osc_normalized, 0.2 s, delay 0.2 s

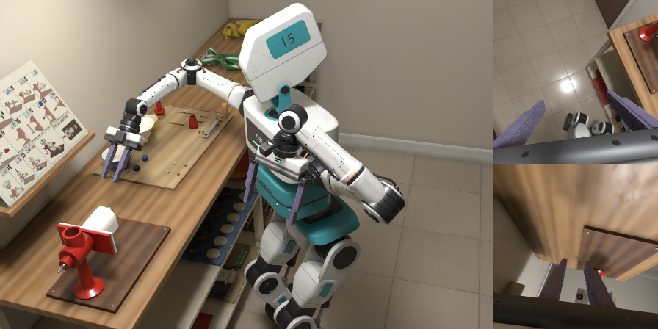R 596 -276 157, 62 42 -66, -66 74 -14, 36. L 297 345 323, 30 0 -96, 48 -86 15, 128. Base. Camera 809 1389 1264, -33 -76 -56, -89 44 -7

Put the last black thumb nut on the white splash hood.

[-0.114, -0.143, -0.017, -0.169, 0.050, 0.147, 0.44, 0.000, 0.000, 0.000, 0.000, 0.000, 0.000, -1.00, 0.000, 0.000, 0.000]
